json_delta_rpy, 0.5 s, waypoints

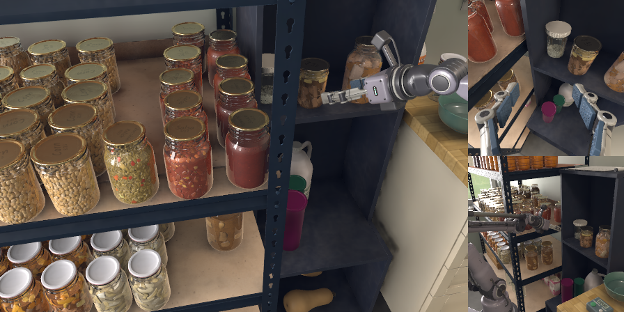R 469 -39 406, 86 -10 -50, -12 -99 0, 81. Camera 76 640 830, 58 -53 -62, -68 -73 -2

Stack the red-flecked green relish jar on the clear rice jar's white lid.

{"arm": {"position": {"x": -103.6, "y": 172.6, "z": 37.6}, "rotation": {"roll": 0.1, "pitch": -0.7, "yaw": 7.7}}}
